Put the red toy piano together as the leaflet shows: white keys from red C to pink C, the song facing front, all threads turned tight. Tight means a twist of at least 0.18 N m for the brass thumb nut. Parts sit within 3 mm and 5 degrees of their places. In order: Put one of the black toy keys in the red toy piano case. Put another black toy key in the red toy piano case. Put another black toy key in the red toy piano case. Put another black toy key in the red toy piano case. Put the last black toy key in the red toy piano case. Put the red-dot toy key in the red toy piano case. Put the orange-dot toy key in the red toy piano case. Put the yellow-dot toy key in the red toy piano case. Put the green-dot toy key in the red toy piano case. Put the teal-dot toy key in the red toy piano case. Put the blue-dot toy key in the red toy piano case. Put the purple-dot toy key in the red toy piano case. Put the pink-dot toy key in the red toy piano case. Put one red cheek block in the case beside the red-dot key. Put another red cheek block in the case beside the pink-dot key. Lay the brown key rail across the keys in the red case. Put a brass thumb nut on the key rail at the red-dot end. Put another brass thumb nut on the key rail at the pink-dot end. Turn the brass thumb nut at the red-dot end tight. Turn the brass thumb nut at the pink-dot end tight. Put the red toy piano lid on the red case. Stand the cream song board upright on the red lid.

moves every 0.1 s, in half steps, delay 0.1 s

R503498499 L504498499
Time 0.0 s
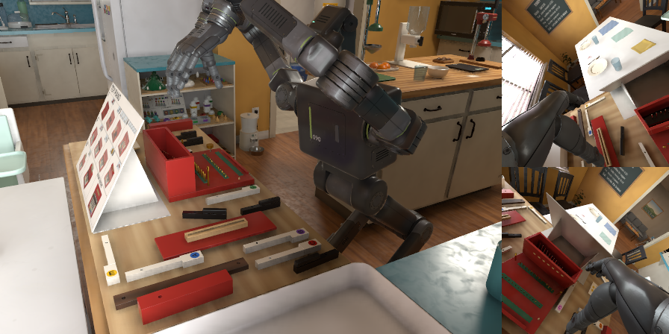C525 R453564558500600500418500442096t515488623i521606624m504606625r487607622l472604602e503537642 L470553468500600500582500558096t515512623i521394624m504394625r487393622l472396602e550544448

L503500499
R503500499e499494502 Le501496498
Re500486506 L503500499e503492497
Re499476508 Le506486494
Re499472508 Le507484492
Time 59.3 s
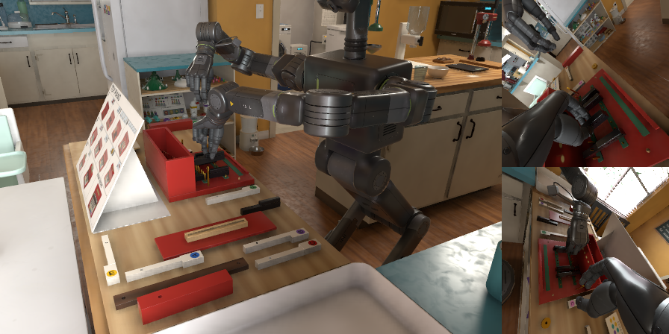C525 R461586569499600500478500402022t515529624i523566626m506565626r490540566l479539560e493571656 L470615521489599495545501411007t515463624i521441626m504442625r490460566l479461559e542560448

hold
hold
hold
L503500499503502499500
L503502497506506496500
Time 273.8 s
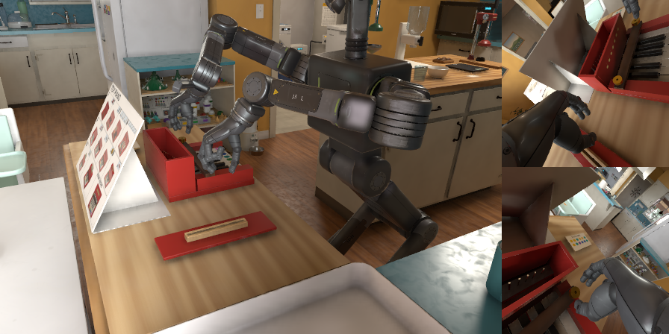C525 R444607553499600503418497557034t515522624i523571625m506571625r490540566l479539560e474538611 L483603472502599490597496476034t515477624i523428625m506429626r490460566l478461560e570556423

R508494504502438498500 L480514579496556498500
R508492504502438498500 L475510577496558498500
R508494504502440498500 L473508571496556500500
R508496504500440498500 L473508567496556500500
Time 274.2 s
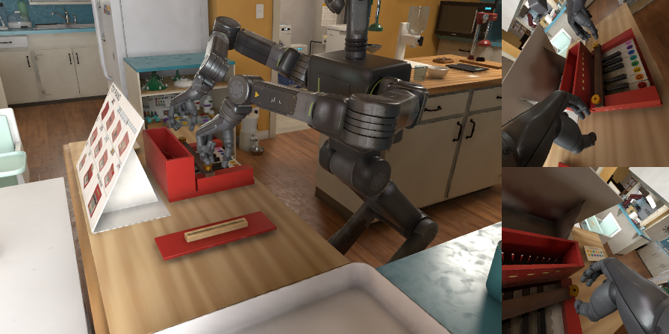C525 R446606554499600503402499518034t515522624i523571625m506571625r490540566l479539560e476540623 L478606488499599487580493440034t515477624i523428625m506429626r490460566l478461560e559558428

R508496504500440500500e523514559 L473508561496556502500
R508496504502440500500 L476512547496550502500
R508496502502438500500 L481516531498540502500
R508498502502438498500 L491514516498524500500
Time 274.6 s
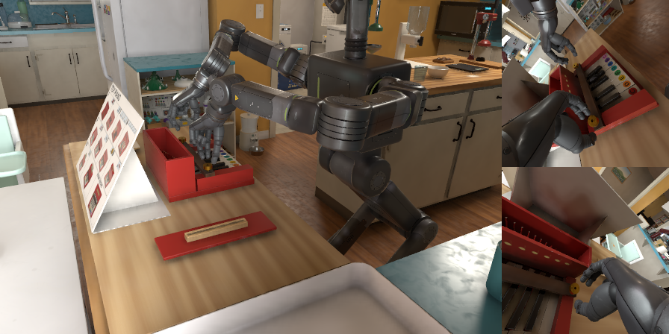C525 R447605555499600504403500476034t515522624i523571625m506571625r490540566l479539560e480543635 L472609499493599486554492416034t515477624i523428625m506429626r490460566l478461560e548562436

R508498502502440498500 L498506506500510500500
R506496502502440500500
R506496502502438502500
R506498502502438502500e515512523
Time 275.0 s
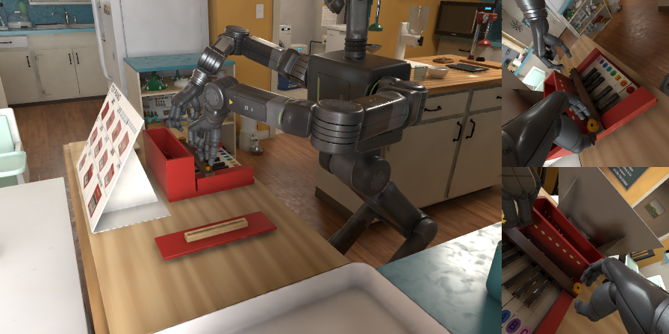C525 R448605555497600505422501438034t515522624i523571625m506571625r490540566l479539560e484549644 L471610501492599486547491412034t515477624i523428625m506429626r490460566l478461560e545564438

R506498500504440500500
R504498500504440500500
R504498500502438502500
R504498502502438502500
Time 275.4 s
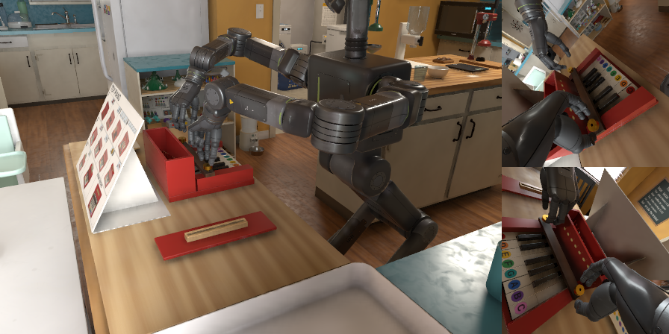C525 R448605555495600505454503411034t515522624i523571625m506571625r490540566l479539560e486551648 L471610501492599486547491412034t515477624i523428625m506429626r490460566l478461560e545564438

R504498502502438502500
R504500500502438502500
R502500500502438502500
R502498500502438502500e483504479
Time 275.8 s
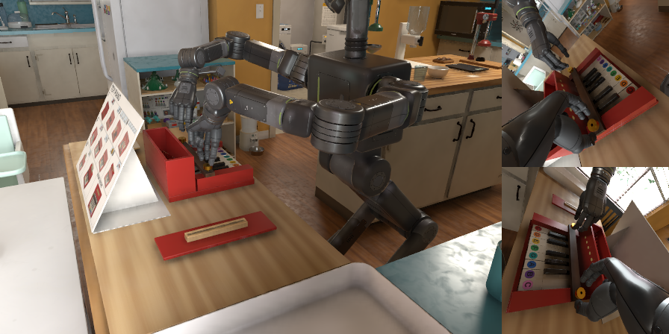C525 R448606555492600504495503400034t515522624i523571625m506571625r490540566l479539560e485554647 L471610501492599486547491412034t515477624i523428625m506429626r490460566l478461560e545564438

R502498498500438502500
R502498498500438504500
R500498498500438504500
R500498500502438504500e476498461
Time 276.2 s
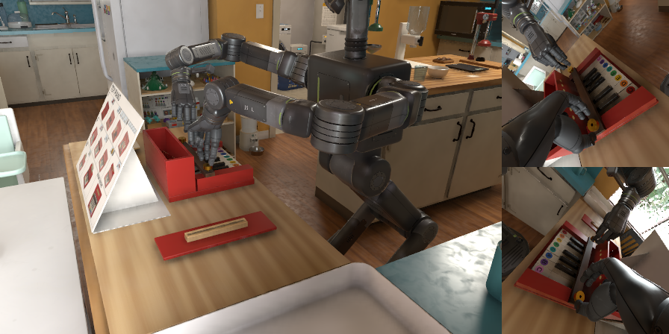C525 R448606555490599500538504407034t515522624i523571625m506571625r490540566l479539560e481555642 L471610501492599486547491412034t515477624i523428625m506429626r490460566l478461560e545564438

R500500500502440502500
R498500498500438502500
R498500498500438504500
R498500498500438504500e476498451
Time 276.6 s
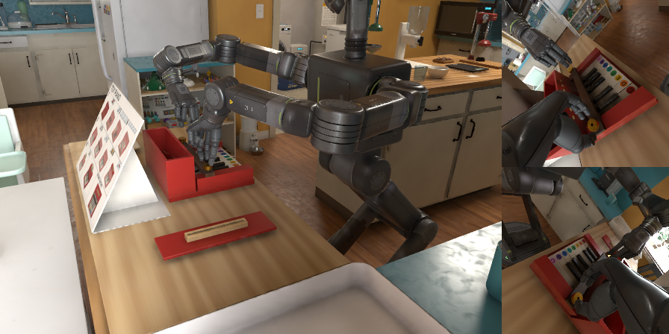C525 R447606555489599496573505431034t515522624i523571625m506571625r490540566l479539560e476555635 L471610501492599486547491412034t515477624i523428625m506429626r490460566l478461560e545564438

R496500498500440504500
R496500496500440502500
R496502496500440502500e484498451
R496502496500440502500
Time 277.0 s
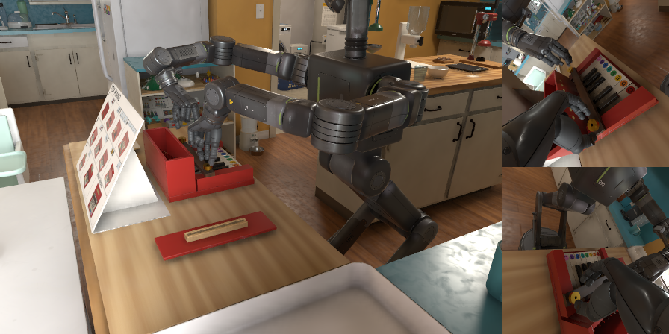C525 R446607554490599491594507468034t515522624i523571625m506571625r490540566l479539560e472556625 L471610501492599486547491412034t515477624i523428625m506429626r490460566l478461560e545564438

R494502498498440502500e488488451
R496504498498440502500
R494504498498440504500
R496508496498446502500
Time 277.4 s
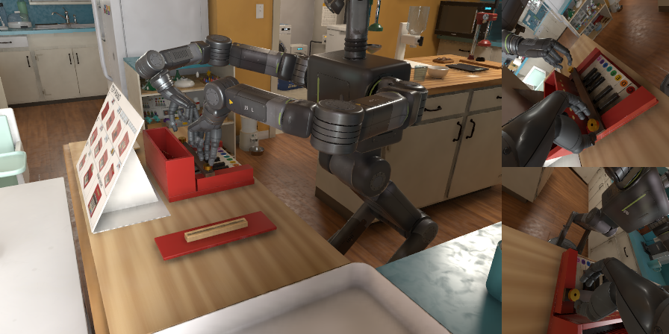C525 R444608554494599486599508510034t515522624i523571625m506571625r490540566l479539560e470554615 L471610501492599486547491412034t515477624i523428625m506429626r490460566l478461560e545564438

R496512496500456502500
R498512496500470500500
R500504498500486500500
hold
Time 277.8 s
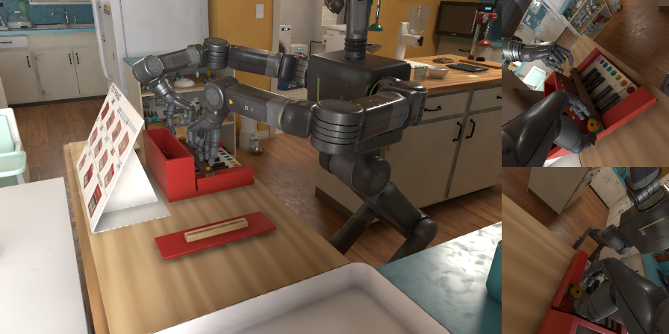C525 R443610553498599484593508536034t515522624i523571625m506571625r490540566l479539560e468556609 L471610501492599486547491412034t515477624i523428625m506429626r490460566l478461560e545564438

hold
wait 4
R504498498 L502498498
hold
hold
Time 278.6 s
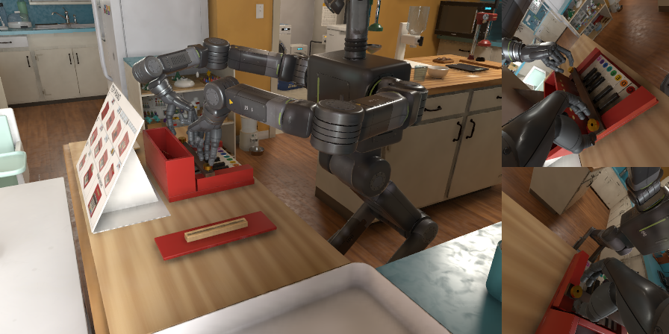C525 R443610553497599484593508537034t515522624i523571625m506571625r490540566l479539560e468556609 L471610501492599486547491412034t515477624i523428625m506429626r490460566l478461560e545564438

hold
R502508500 L504508500e500498500
R502518500 L504518500
R504524500e500502498 L504524500500502500500
R504520500500500502500e498502496 L504522498
